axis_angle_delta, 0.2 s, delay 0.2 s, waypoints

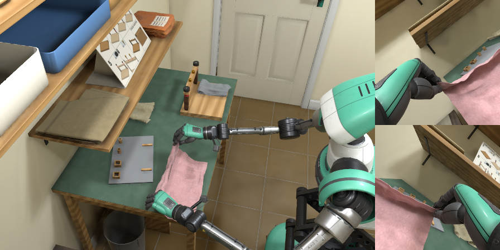R 737 -105 117, 67 16 -72, 70 16 69, 0, tips 13 44 125, 21 52 126, 4 48 126, -13 47 121, -28 49 110. L 734 231 121, 65 -22 -72, -68 25 -69, 0, tips 12 -44 124, 20 -51 126, 3 -49 125, -12 -47 122, -27 -49 109. Base. Camera 395 999 1286, 19 -71 -67, -97 -26 0

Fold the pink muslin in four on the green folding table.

right position: -0.9 0.0 -1.7; rotation: -0.05 1.00 0.00 0.4; thumb: 0.4 2.0 -0.9; index: -0.1 -1.2 -0.5; middle: 0.0 -0.6 -0.3; ring: 0.0 0.1 0.0; little: 0.0 0.0 0.0
left position: -1.5 -0.2 -1.6; rotation: 0.31 0.94 0.15 0.5; thumb: 0.5 -1.9 -0.8; index: -0.1 1.4 -0.6; middle: 0.1 0.5 -0.3; ring: 0.0 0.0 0.0; little: 0.0 0.0 0.0
base: 0.0 0.1 0.0
